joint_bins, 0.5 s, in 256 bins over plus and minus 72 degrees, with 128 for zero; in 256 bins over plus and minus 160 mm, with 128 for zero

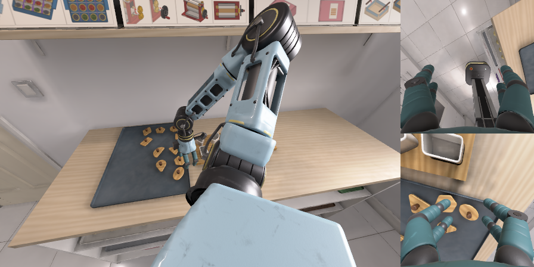R joints 12 134 -47 138 -73 39 60, 262 -410 87, 2 2 -100, -72 70 0, 56, tips 18 -37 131, 19 36 131, -19 36 131, -19 -36 131. L joints 120 31 -106 70 -66 98 -52, 545 190 311, 0 0 -100, 0 -100 0, 112, tips 19 66 131, 19 -66 131, -19 -66 131, -19 66 131. Torso joints 731. Base. Head -70 42. Camera 81 -79 578, 25 -70 -67, -94 -34 0

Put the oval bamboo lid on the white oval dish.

102 112 159 124 110 138 156 130 128 128 128 128 128 128 128 128 128 128 128 128 128 128 128 129 128 128 128 255 128 128 128 128 128 128 128 128 128 128 128 128 128 128 128 128 128 128
